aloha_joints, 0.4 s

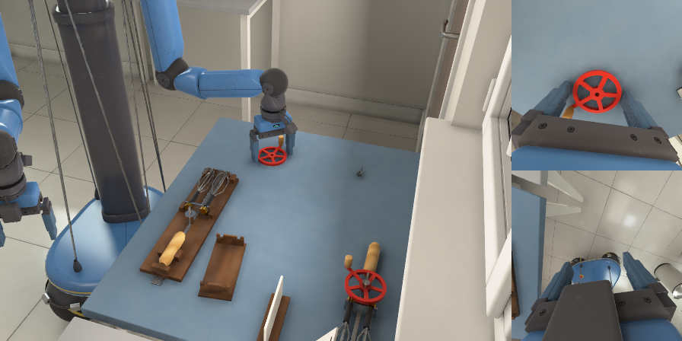R joints -11 29 80 0 -109 11, 588 -113 859, 0 0 -100, 0 -100 0, 94. L joints 52 -2 107 0 -105 137, 288 484 775, 0 0 -100, 15 -99 0, 94. Torso joints 652. Camera 1436 212 1631, -77 15 -61, 19 98 0
[0.911, -0.039, 1.870, 0.000, -1.831, 2.384, 1.00, -0.200, 0.499, 1.400, 0.000, -1.899, 0.200, 1.00, 0.652]

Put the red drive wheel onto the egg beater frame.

[0.911, -0.038, 1.868, 0.000, -1.829, 2.385, 0.77, -0.200, 0.498, 1.400, 0.000, -1.899, 0.200, 1.00, 0.652]
